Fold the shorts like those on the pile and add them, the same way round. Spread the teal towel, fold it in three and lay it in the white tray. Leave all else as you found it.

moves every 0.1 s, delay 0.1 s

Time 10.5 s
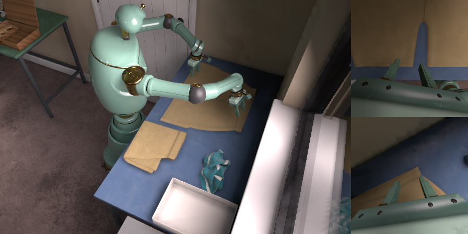C551 R593806507530593477439500421051e521734473 L529806592500600500440500420050e484747647

B523513530
B523513530
B522513530
B522513529
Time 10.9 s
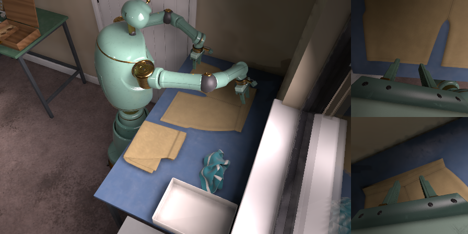C551 R604806532532593480447500415051e535734492 L532806611500600500447500415050e483747661

B521513528
B520512527
B519511525
B517510523
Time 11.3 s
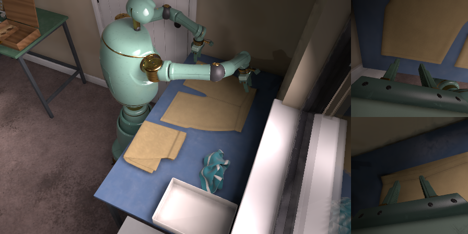C551 R612806556533593483454500411051e547734510 L534806628500600500455500411050e481747675

B515509521
B513508518
B512506515
B509505512
